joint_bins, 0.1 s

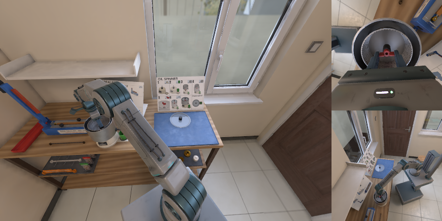R joints -17 48 3 69 -3 63 103, 665 202 995, 0 0 -100, 99 12 0, 43. Torso joints 570. Base. Head -31 43. Camera -5 107 1587, 63 -38 -68, -51 -86 0

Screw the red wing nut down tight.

123 129 118 127 137 129 166 88 128 128 128 128 128 128
